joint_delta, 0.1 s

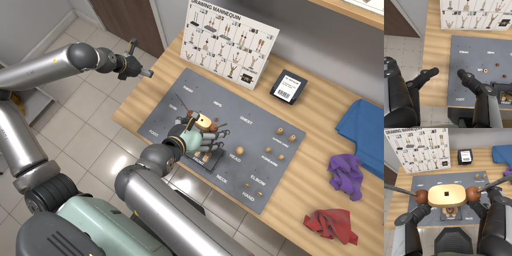R joints 152 12 -103 124 -73 8 -69, 484 -7 378, 71 0 -71, 0 -100 0, 53, tips 0 -36 145, 23 78 145, 0 35 147, -23 78 145. L joints 137 59 -122 112 -70 2 -130, 594 338 265, 50 0 -87, -1 -100 0, 36, tips 0 28 145, 23 -100 131, 0 -26 147, -23 -102 129. Torso joints 647. Base. Camera 304 -163 1049, 22 25 -94, 55 -83 -9

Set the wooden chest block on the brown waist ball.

R503499506513499499512485t500516497i500501500m500476494r500500500 L500500500500500500500499t500500500i500497497m500500500r500500500 B500500500
